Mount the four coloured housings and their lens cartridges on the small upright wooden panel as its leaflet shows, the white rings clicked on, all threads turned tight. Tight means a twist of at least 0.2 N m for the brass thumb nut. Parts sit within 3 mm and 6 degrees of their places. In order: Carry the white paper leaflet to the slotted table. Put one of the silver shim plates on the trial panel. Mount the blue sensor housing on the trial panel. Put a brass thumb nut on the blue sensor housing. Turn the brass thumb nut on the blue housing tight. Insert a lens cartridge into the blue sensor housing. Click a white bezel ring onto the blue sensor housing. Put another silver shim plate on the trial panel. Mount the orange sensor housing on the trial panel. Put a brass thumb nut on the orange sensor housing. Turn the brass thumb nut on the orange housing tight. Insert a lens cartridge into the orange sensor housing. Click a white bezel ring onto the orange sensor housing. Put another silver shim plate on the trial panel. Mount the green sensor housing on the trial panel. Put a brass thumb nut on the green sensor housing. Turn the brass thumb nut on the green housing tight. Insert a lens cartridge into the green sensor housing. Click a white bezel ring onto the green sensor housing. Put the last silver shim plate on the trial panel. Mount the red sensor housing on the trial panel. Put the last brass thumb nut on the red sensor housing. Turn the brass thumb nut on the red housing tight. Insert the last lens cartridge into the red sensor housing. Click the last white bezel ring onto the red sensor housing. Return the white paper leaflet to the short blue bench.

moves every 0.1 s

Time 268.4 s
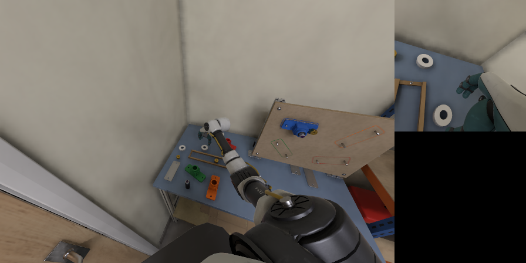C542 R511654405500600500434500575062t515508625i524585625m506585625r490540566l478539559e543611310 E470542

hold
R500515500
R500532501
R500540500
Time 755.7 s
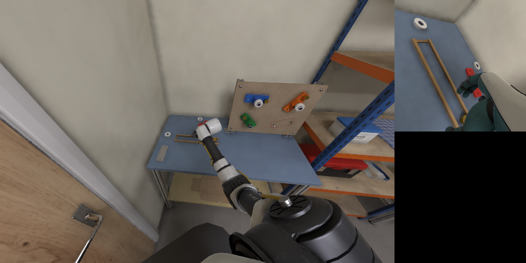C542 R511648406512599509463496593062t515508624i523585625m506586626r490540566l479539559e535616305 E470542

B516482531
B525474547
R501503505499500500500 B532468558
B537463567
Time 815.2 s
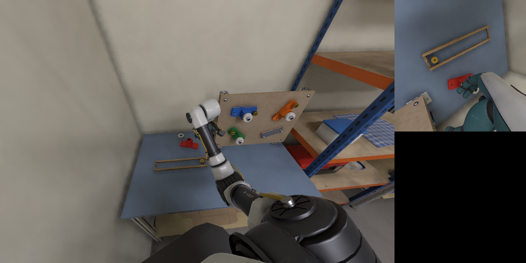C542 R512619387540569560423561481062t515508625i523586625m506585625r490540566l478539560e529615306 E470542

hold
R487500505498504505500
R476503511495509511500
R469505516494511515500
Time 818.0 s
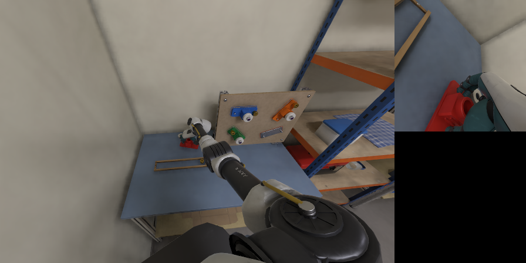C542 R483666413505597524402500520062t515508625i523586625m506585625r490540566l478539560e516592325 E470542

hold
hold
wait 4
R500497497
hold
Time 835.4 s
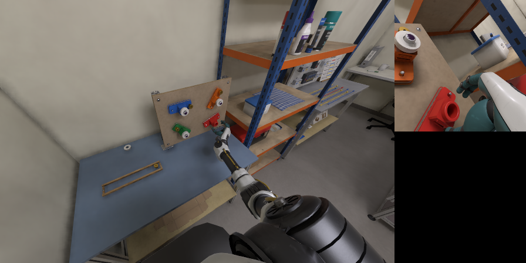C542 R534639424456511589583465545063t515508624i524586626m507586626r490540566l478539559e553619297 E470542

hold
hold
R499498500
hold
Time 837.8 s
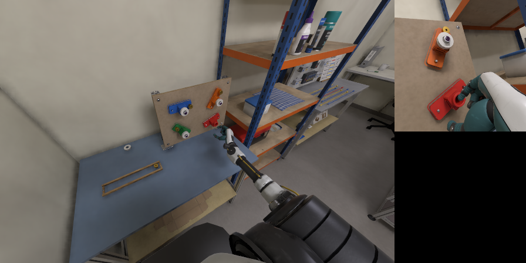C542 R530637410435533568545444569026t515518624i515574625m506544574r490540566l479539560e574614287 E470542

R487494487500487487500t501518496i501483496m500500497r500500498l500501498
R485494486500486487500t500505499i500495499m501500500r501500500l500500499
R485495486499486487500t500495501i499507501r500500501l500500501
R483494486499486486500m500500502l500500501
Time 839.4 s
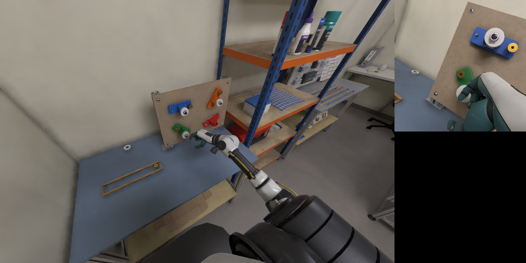C542 R490635381443581517441446559025t515519625i515574625m506544574r490540566l478539560e568616289 E470542

R442499484503486487500
R441502493502488486500
R442506504501490484500
R456505507500493486500
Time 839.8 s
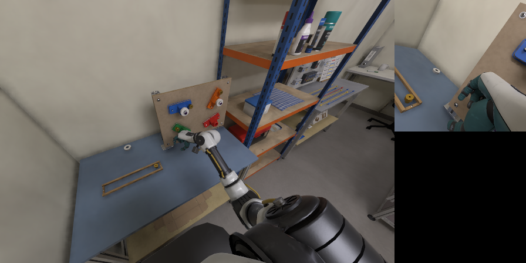C542 R468636379457590511423457547025t515519625i515574625m506544574r490540566l478539560e539623293 E470542

R477502504
hold
hold
hold
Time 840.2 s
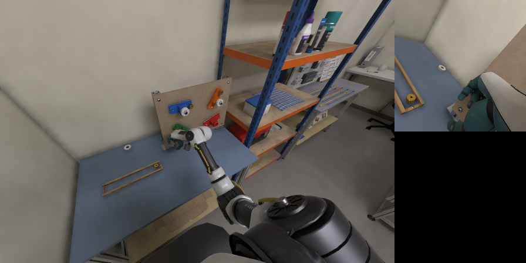C542 R463637380463592509418463544025t515519625i515574625m506544574r490540566l478539560e530622295 E470542

hold
hold
R498499499
hold
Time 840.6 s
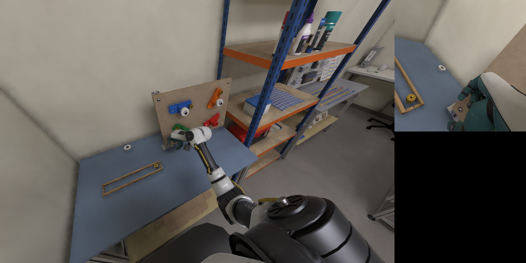C542 R463637380463592510418463544025t515519625i515574625m506544574r490540566l478539560e530622295 E470542

hold
hold
B498498504
B495493515
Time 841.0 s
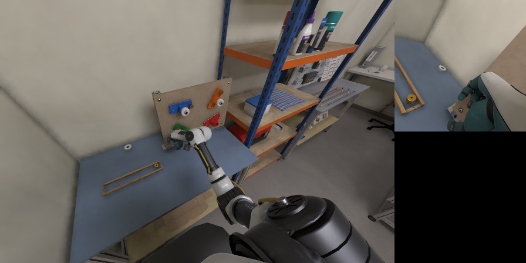C542 R463638380463592510418463545025t515519625i515574625m506544574r490540566l478539560e530622294 E470542

R500498498 B490485530
B485477544
B480471555
B478467564
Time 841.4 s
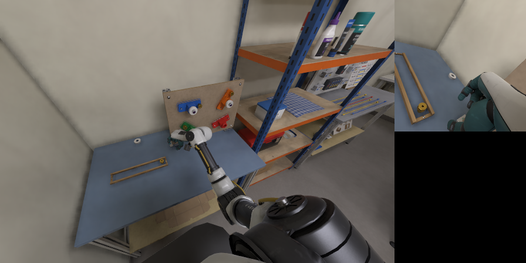C542 R464637379463592510419463545025t515519625i515574625m506544574r490540566l478539560e531622294 E470542

B477466568
B477465568
B478467565
B481471558
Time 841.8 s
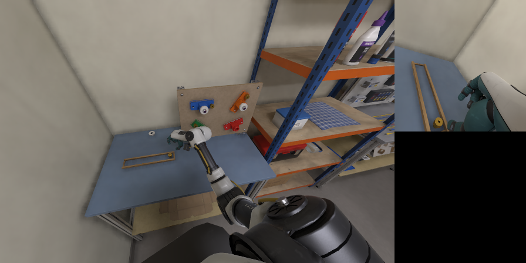C542 R463637380463592510419463544025t515519625i515574625m506544574r490540566l478539560e529622295 E470542

B483475549
B487482536
B493490521
hold
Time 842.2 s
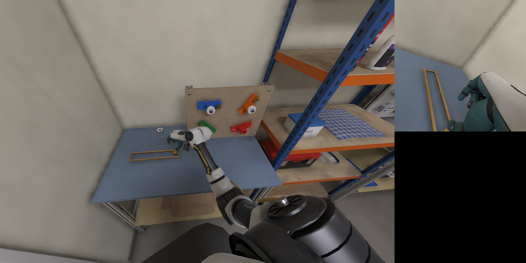C542 R462637379463592510419463544025t515519625i515574625m506544574r490540566l478539560e527622295 E470542

hold
hold
hold
hold
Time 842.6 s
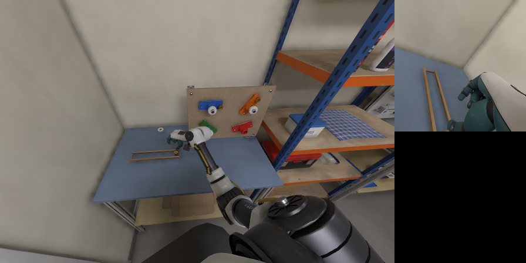C542 R463637380463592510418463544025t515519625i515574625m506544574r490540566l478539560e530622295 E470542

hold
hold
hold
hold
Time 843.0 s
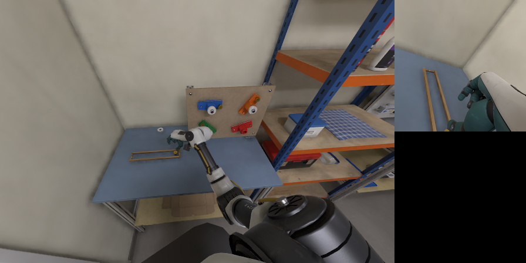C542 R463637379463592510419463545025t515519625i515574625m506544574r490540566l478539560e530622295 E470542

R492504507500499494500
R485509515499498487500
R484512520498498483500
R489514520498498483500
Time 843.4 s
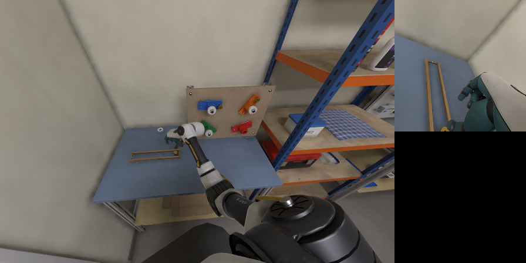C542 R459642385478597507413477543025t515519625i515574625m506544574r490540566l478539560e520618300 E470542

R497515520497499483500
R501514518496499484500
R505516513496499487500
R505518508497500491500
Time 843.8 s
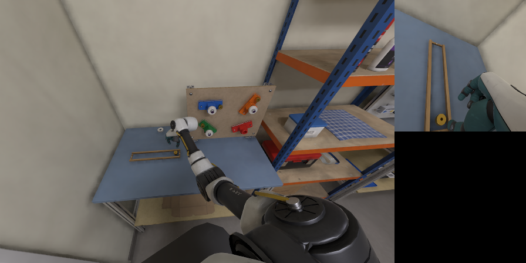C542 R461649392497600501409497542025t515519625i515574625m506544574r490540566l478539560e511609308 E470542

R504513503498500495500
hold
R500499499
hold
hold
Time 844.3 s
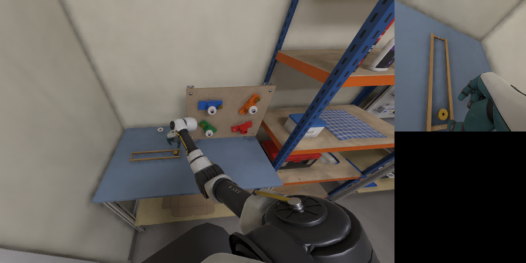C542 R461652393500600500409500542025t515519625i515574625m506544574r490540566l478539560e510607310 E470542

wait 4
R500498499
hold
hold
R500514499
R499530499
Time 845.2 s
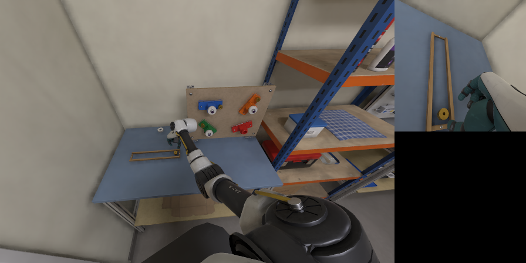C542 R462655393500600500409500542025t515519625i515574625m506544574r490540566l478539560e510607310 E470542

R499539499500501500500
R499533499501501500500
R500523499
R500514499
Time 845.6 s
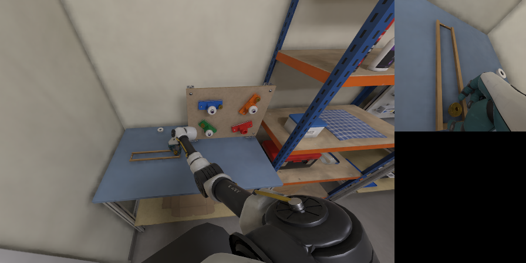C542 R461668393500600500410500543025t515519625i515574625m506544574r490540566l478539560e509606310 E470542

R500505499
hold
hold
Rt500506500i500495500
hold
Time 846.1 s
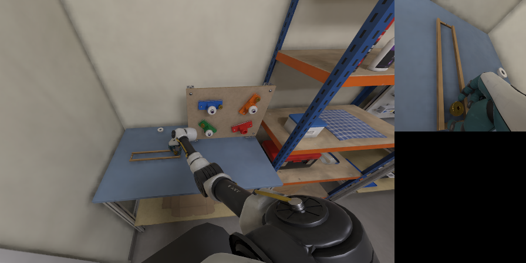C542 R461669393500600500410500543023t515520625i515573625m506544574r490540566l478539560e509606310 E470542

Rt500506500i500495500
Rt500505500i500494500
Rt500505500
Rt499505500i500494500
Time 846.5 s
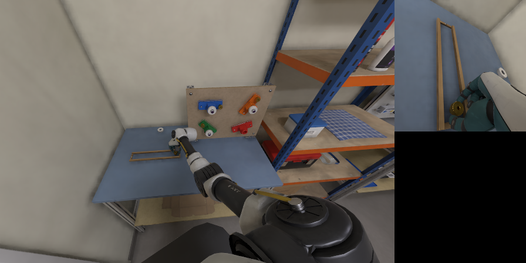C542 R461669393500600500410500543012t515528625i515566626m506544574r490540566l478539560e509606310 E470542

Rt499505500i500494500
Rt500504499i501494499
Rt501513495i502486495m500500497r500500498l501500498
Rt503522491i504478491r500500497
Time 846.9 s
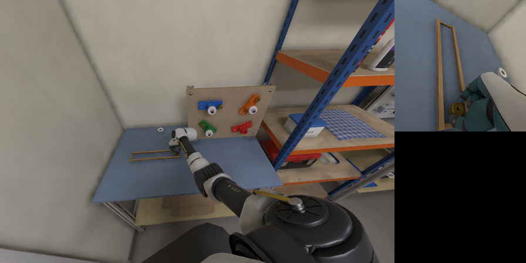C542 R461669393500600500410500543010t515529625i515564626m506544574r490540566l479539559e509606310 E470542

Rt503525491i504478491m500500497r500500497l501500497
Ri504478491m500500497r500500497
Rm500500497r500500497l501500497
Rm500500497r500500497
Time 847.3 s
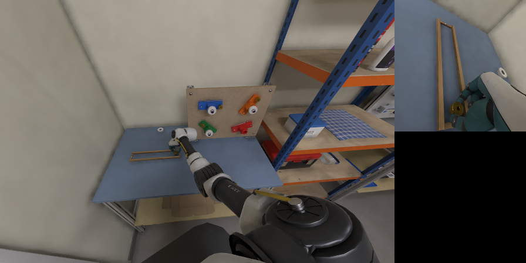C542 R461669393500600500410500543008t515530624i517563625m506544570r490540562l479539556e509606310 E470542

Rm500500497r500500497l500500498
Rm500500497r500500497l500500498
R499491499
R499477499t504525491m500500497r500501498l500501498
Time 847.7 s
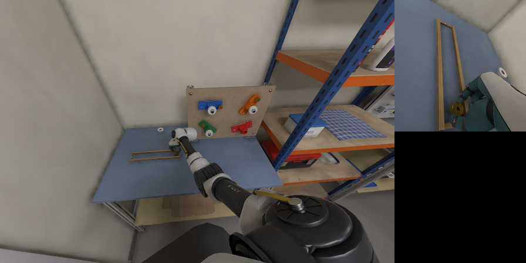C542 R461668393500600500410500543009t515530624i517563625m506544566r491540558l479539553e509606310 E470542

R499468498501497497500
R500469497501493493500
R501475497502489490500m500501499r499501499l500501499
R504479497503487487500
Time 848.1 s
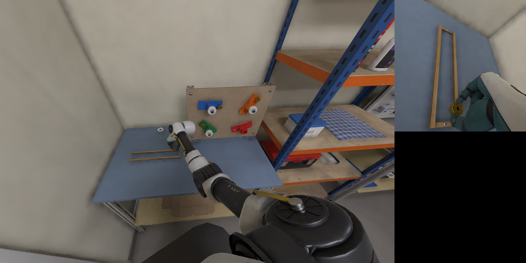C542 R462658393507600502407506536009t516530624i517563625m506544563r490541557l479541552e507605311 E470542

R507482496503486486500
R509484494503486485500r500502499l500501500
R512484494503486486500
R515486493503485485500
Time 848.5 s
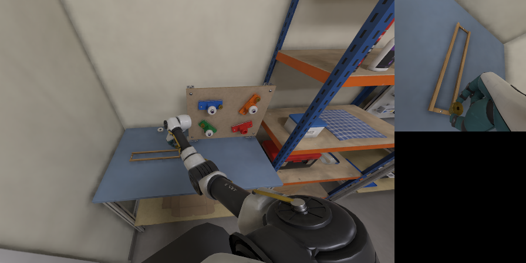C542 R466652391525596510404523519009t516530624i516563625m506545563r490543556l478542551e504603311 E470542

R518487493503485485500
R520488492503486486500
R523489491503486486500
R525490491503486485500
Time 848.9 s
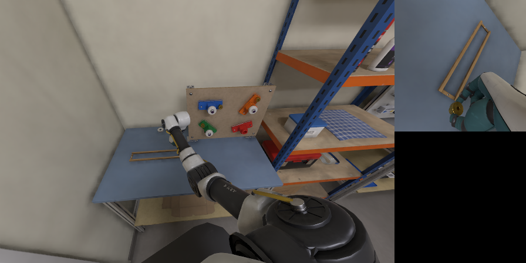C542 R475648389540590520408540502009t516530624i516563625m506545563r490543556l478542551e503604309 E470542

R527491491503485485500
R529492491503485485500
R530494491503486485500
R531494491503486486500
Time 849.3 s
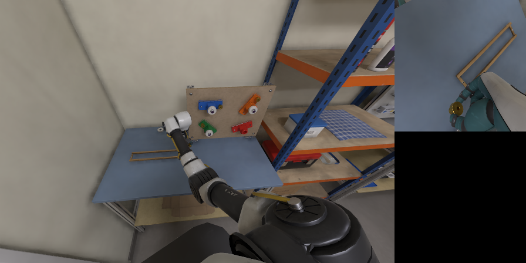C542 R486645387551579533419558486009t516530624i516563625m506545563r490543556l478542551e505608306 E470542

R533494491503486486500
R535495490504486485500
R535496490504486485500t505524491
R535497491503486485500
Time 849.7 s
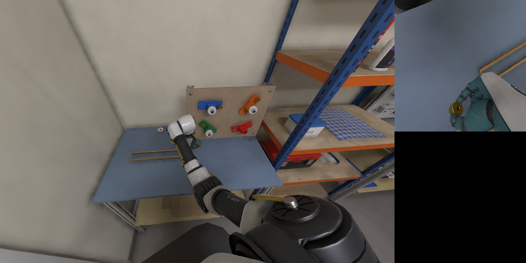C542 R500643384557567547436573476009t516530624i516563625m506545563r490543556l478542551e509614300 E470542

R536497492503486485500
R537498492503486485500
R537498492503486486500t501524492
R537498492503486486500
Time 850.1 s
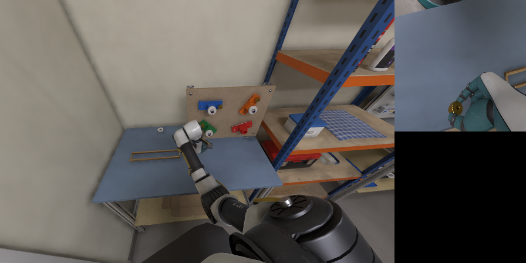C542 R514642382558553561457584468009t519530624i516563625m506545563r490543556l478542551e516620294 E470542

R537499493503486485500
R537500493503486485500
R536500494504486485500
R537499495504486485500
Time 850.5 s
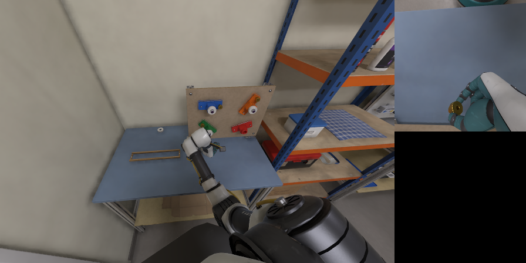C542 R528642381554539574480592466009t518530624i516563625m506545563r490543556l478542551e527625287 E470542

R535500496504486486500
R534500497503486486500t500523491i503477491
R533501498503485485500
R532501499503485485500
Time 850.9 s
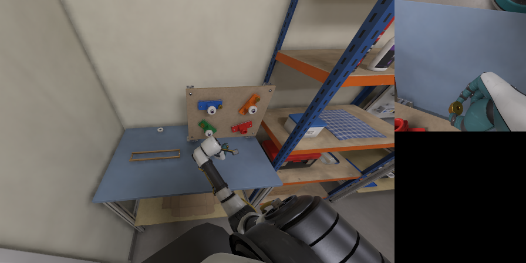C542 R540642380547528584501595468009t518531624i516563625m506545563r490543556l478542551e541628280 E470542

R531501500504486485500
R529500501504486486500
R527500502504486486500
R524501504503486486500
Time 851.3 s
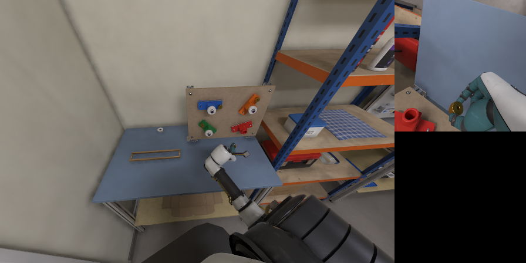C542 R553643381532514594528593476009t517531624i515563625m506545563r490543556l478542551e556627273 E470542

R522501505503485485500
R520501507503485485500
R517500508503485485500
R514500510503486486500
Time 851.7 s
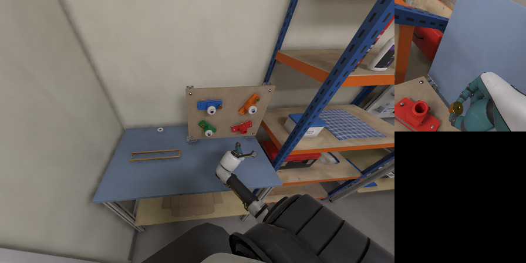C542 R560643384514506599550586487009t517530624i515563625m506545563r490543556l478542551e568623270 E470542

R511500512503486486500
R509500514503486486500t500523492
R505499518503487487500
R501499525503490490500
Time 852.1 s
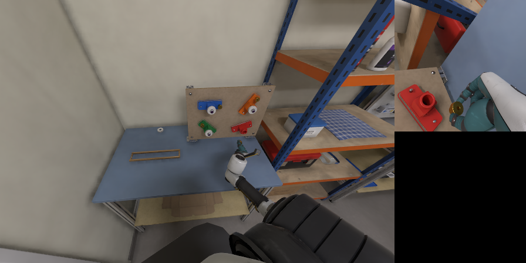C542 R563644390496501600566575501009t516530624i515563625m506545563r490543556l478542551e575619270 E470542

R498498523502494494500
R498498514
hold
hold
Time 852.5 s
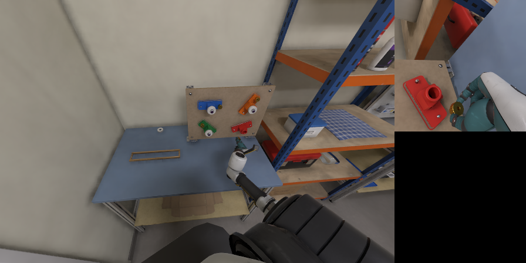C542 R563643396491500600570571506009t515530624i515563625m506545563r490543556l478542551e573619274 E470542

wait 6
R499499500
hold
hold
hold
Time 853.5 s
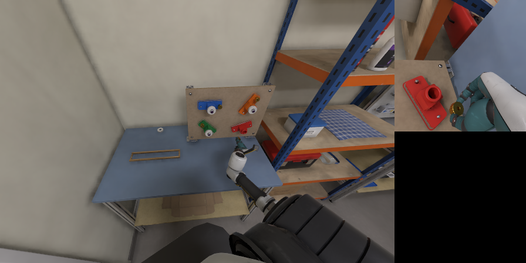C542 R563644396491500600570571506009t515530624i515563625m506545563r490543556l478542551e573619274 E470542

R497498514
R496498528
R495498538
R495500536
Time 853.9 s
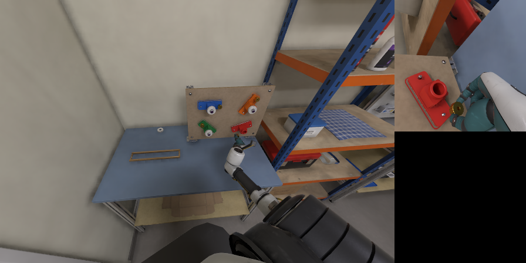C542 R562643404491499600570571507009t515530624i515563625m506545563r490543556l478542551e567620282 E470542

R496499523
R498498508
hold
hold
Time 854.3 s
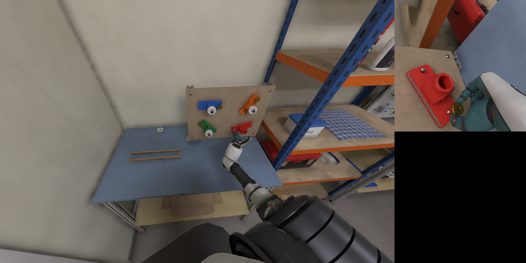C542 R562644411491500600570571506009t515530624i515563625m506545563r490543556l478542551e563620286 E470542

hold
hold
hold
R499498501
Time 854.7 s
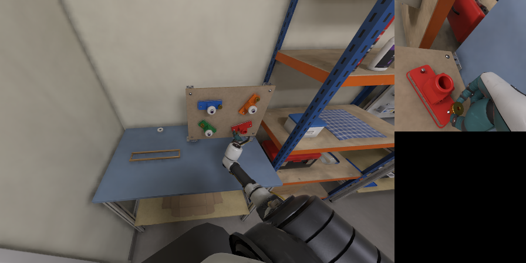C542 R562644411491500600570571506009t515530624i515563625m506545563r490543556l478542551e563620286 E470542

R500499502499499500500
R500499503
R500498503500500500500
R499498503
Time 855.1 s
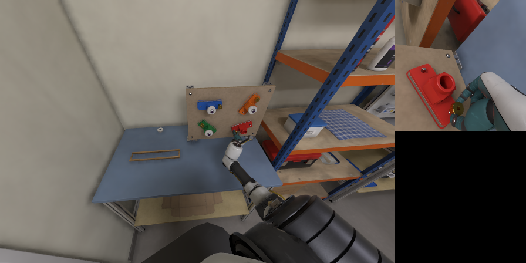C542 R562644413491500600570572506009t515530624i515563625m506545563r490543556l478542551e563620287 E470542

hold
R498499501
R498498501
hold
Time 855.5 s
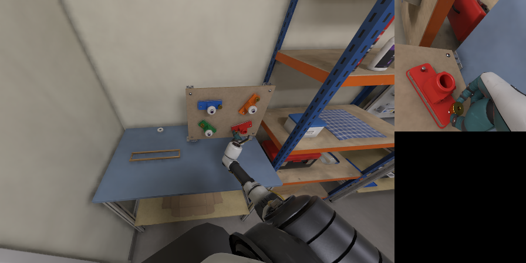C542 R561644413491500600570572506009t515530624i515563625m506545563r490543556l478542551e562620288 E470542

R499498499
R499498500
Rt503524491
hold
hold
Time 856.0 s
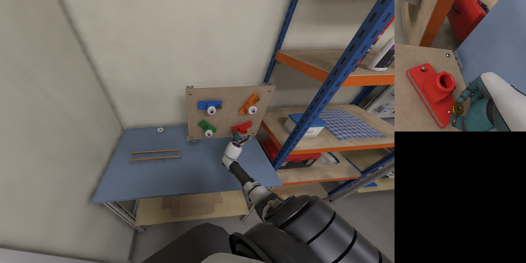C542 R561644413491500600570572506009t515530624i515563625m506545563r490543556l478542551e562620288 E470542

hold
R499498501
R499497502500500503500
R499497502498500518500
R500497501497500534500
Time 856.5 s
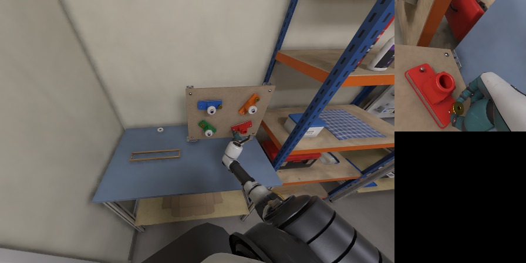C542 R561644413491500600564577505008t515531624i515563625m506545563r490543556l478542551e563619288 E470542

R500498501496500545500
R500500501495500550500
R499499499495500540500
R499499499497500522500t505524492
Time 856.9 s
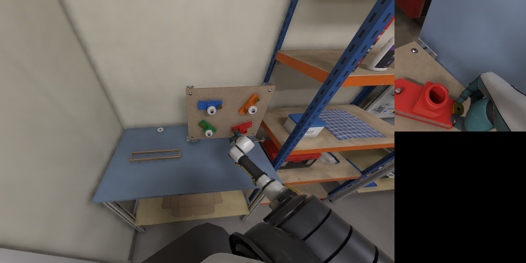C542 R561643414491500600510600501009t514530624i515563625m506545563r490543556l478542551e576612289 E470542

R499499498
R499500496
R500499496
R500499496
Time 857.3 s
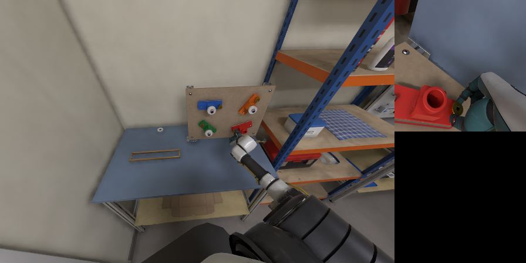C542 R561644413491500600504600500009t516530624i516563625m506545563r490543556l478542551e578611288 E470542

hold
hold
R500499497t502518495i502484495
R500499498t501505499i501495499
Rt500499500i500501500
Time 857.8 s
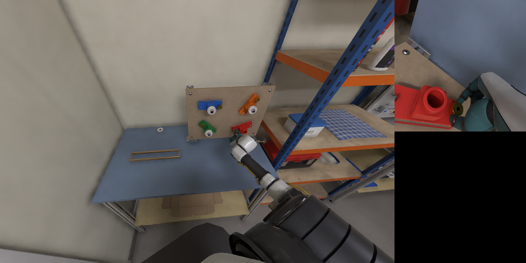C542 R561643413491500600504600500010t516529625i515564625m506545563r490543556l478542551e578611288 E470542

Rt500497500i500503500
R500499499t500496500i500504500
hold
Ri500501500
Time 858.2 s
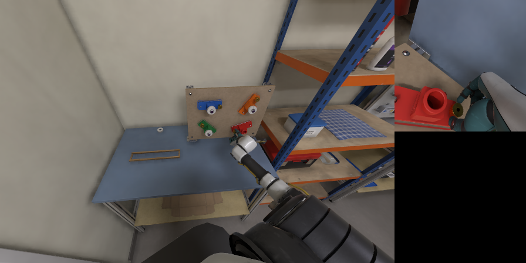C542 R561644413491500600504600500016t515525625i515568625m506545563r490543556l478542551e578611288 E470542

Rt500507500i500495500m500499511r500497510l501497508
hold
Ri500495500
Rt500503499i500498499l500500502
